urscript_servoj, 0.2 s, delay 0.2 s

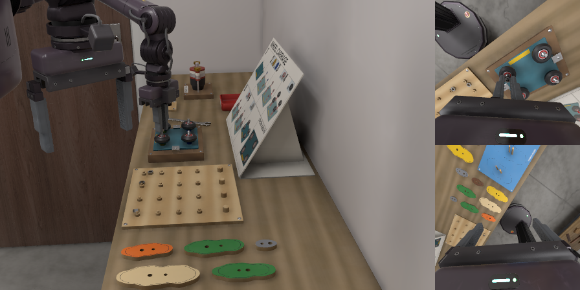R joints 157 54 -140 128 -78 33 -161, 373 -261 312, 0 0 -100, -74 -68 0, 110. L joints 93 79 -114 114 -71 -8 91, 370 368 77, 0 0 -100, 54 84 0, 12. Torso joints 828. Base. Camera 589 -913 571, -5 92 -39, 100 4 -2
servoj([2.7438, 0.9451, -2.4362, 2.2364, -1.3530, 0.5696, -2.8158]) # right
rq_move(0) # right
servoj([1.6206, 1.3852, -1.9814, 1.9895, -1.2367, -0.1383, 1.5815]) # left
rq_move(227) # left
set_torso([0.828])
set_base([0.000, 0.000, 0.0000])

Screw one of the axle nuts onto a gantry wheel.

servoj([1.5961, 1.3744, -1.9906, 1.9739, -1.2048, -0.1499, 1.5725]) # left
rq_move(237) # left
set_base([0.000, 0.000, -0.0003])
